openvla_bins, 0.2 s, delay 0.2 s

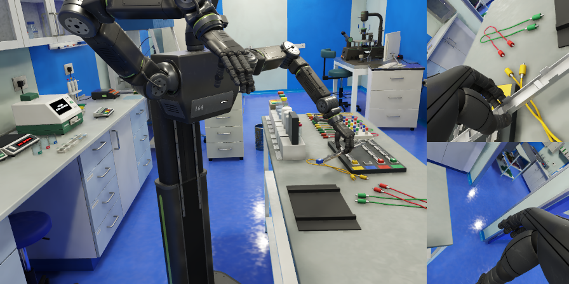R 42 -121 762, 6 95 32, 67 20 -72, 81, tips 13 -10 103, 18 89 104, 3 90 105, -11 90 102, -24 88 86. L 530 36 1466, 5 95 30, -57 -22 79, 14, tips 13 -25 104, 20 -51 106, 5 -51 105, -8 -35 47, -18 -35 43. Base. Camera 614, -6 -95 -32

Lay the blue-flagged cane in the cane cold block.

128 128 128 128 128 128 255 128 128 128 128 128 128 128 128 128 128 128 128 128 128 128 141 122 142 126 100 119 0 128 128 128 128 128 128 128 128 128 128 128 128 128 128 128 128 128 128
